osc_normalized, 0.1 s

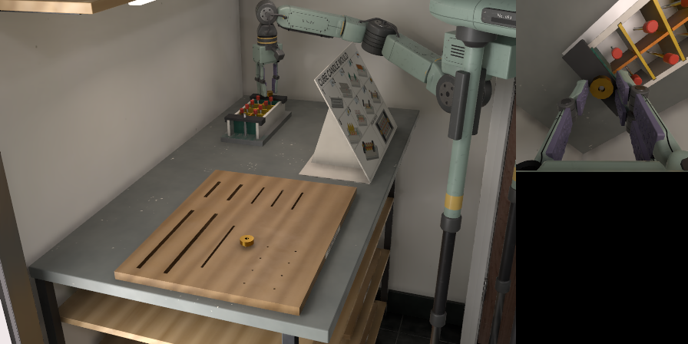R 778 280 100, 0 0 -100, 3 100 0, 35. Base. Camera -839 1322 690, 77 -47 -42, -53 -84 -3

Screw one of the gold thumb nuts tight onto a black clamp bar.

[0.000, 0.000, 0.000, 0.000, 0.000, 0.005, 0.99, 0.000, 0.000, 0.000]
